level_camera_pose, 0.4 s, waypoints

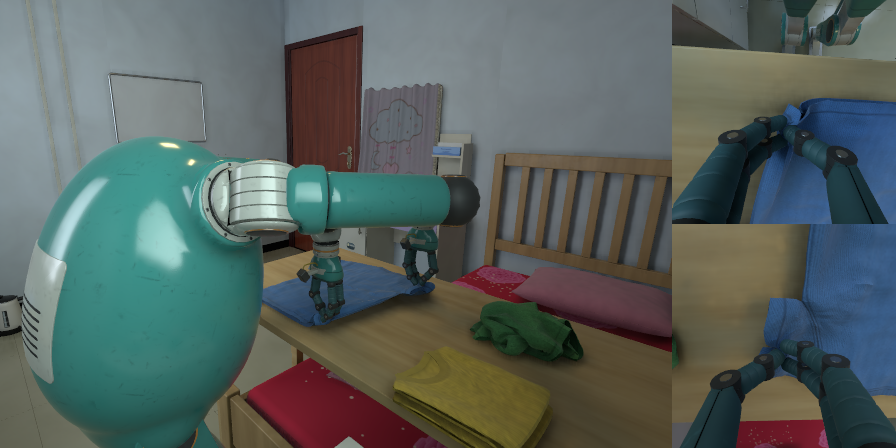R 229 390 946, 0 100 0, -71 0 71, 0, tips 0 -8 145, 12 4 146, -12 4 147. L -21 417 802, 0 100 0, -71 0 71, 0, tips 0 8 145, 12 -4 147, -12 -3 146. Base. Camera 1273, 0 24 97, 100 -1 0
R557597486500600500429500571000t500500500i500500500m500500500 L495604451500600500429500571000t500500500i500500500m500500500 B500500500

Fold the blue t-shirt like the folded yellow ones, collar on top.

R560605484499600500429500571000t500528483i500477487m500477487 L496607450500600500429500571000t500470481i500524486m500523487
